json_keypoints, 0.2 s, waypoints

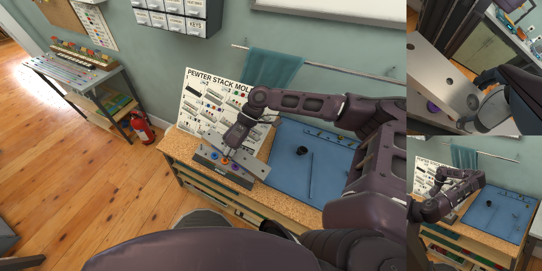R 354 -121 145, 0 0 -100, -71 70 0, 50, tips 13 9 105, 20 72 105, 6 72 105, -8 35 47, -18 35 43. Base. Camera 124 -5 580, 57 -2 -82, -3 -100 0
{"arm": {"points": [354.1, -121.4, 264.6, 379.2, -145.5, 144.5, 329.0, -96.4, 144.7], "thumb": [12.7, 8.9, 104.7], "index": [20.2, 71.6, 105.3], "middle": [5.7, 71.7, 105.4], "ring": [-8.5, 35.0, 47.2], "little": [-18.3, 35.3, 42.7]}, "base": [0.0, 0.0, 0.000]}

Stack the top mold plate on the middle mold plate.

{"arm": {"points": [356.4, -110.3, 260.7, 378.9, -125.8, 140.6, 334.2, -93.5, 140.7], "thumb": [14.7, 40.0, 97.6], "index": [19.0, 56.4, 103.6], "middle": [5.2, 55.3, 101.9], "ring": [-8.6, 35.2, 47.1], "little": [-18.1, 35.3, 42.6]}, "base": [0.0, -0.1, 0.000]}
